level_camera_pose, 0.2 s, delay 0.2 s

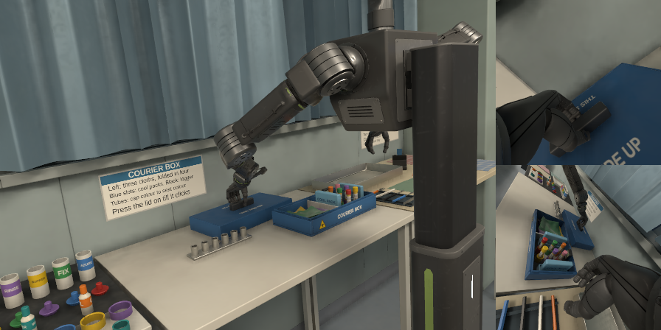R 497 268 1442, 0 100 -1, -100 0 5, 32, tips 13 17 105, 18 62 105, 4 62 105, -11 62 102, -23 63 92. L -64 405 1366, 9 98 18, 61 9 -79, 16, tips 13 -24 104, 16 -53 105, 3 -52 105, -11 -52 102, -23 -51 92. Base. Camera 473, -2 19 98, 99 10 0
R624567610500600499400500505032t500500500i500500500m500500500r500500500l500500500 L484601592509598518561509421016t500500500i500500500m500500500r500500500l500500500 B500500500

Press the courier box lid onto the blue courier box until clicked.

L484599591509598518562509422001t503464481i501520492m501510496r501505498l500502500
